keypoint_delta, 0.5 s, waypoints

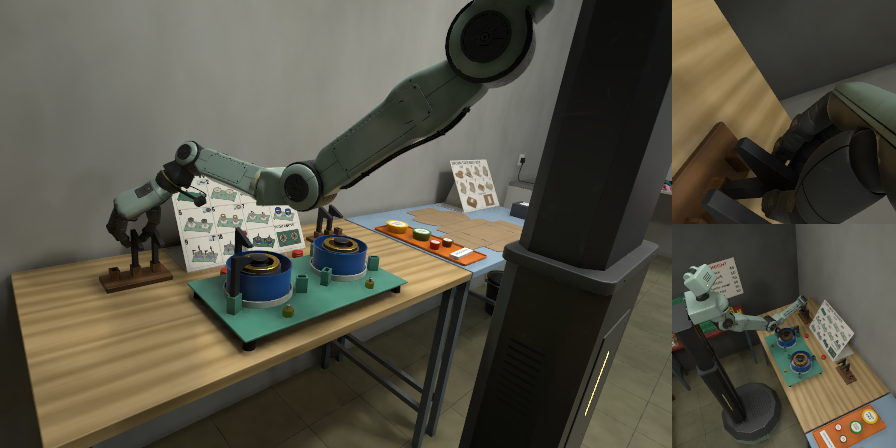R -482 381 924, -28 91 30, -75 -1 -67, 18, tips 20 38 149, 31 75 150, 8 75 150, -14 49 80. Base. Camera 503, 3 30 95, 99 -10 0

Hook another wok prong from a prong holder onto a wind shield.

R501500500491500493507500508t500505500i500493500m500493500r500500500 B500500500
